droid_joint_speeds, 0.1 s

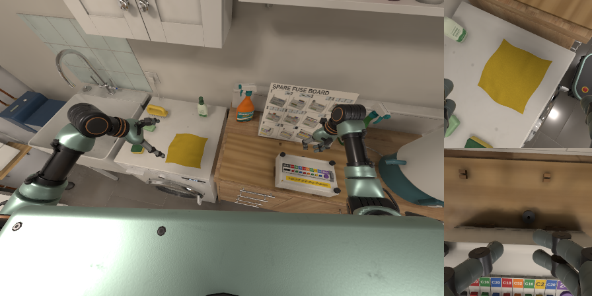R joints 14 32 92 33 -106 96, 478 -418 138, 0 1 -100, -8 -100 -1, 29, tips 0 -24 145, 12 23 147, -12 23 146. L joints -3 51 131 61 -84 49, 439 268 258, 35 -32 -88, -92 -32 -25, 126, tips 0 75 145, 12 -74 147, -12 -74 147. Torso joints 926. Base. Camera 120 0 760, 49 1 -87, 3 -100 0

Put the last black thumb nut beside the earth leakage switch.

[-0.07, -0.17, -0.46, -0.23, 0.48, -0.29, 0.77, 0.000, 0.000, 0.000, 0.000, 0.000, 0.000, 0.000, 0.000, 0.000, 0.02, -0.06, -0.01, -0.03, -0.05, -0.02, 0.00, 0.000, 0.000, 0.000, 0.000, 0.000, 0.000, 0.000, 0.000, 0.000, 0.001, 0.000, 0.000, 0.00]
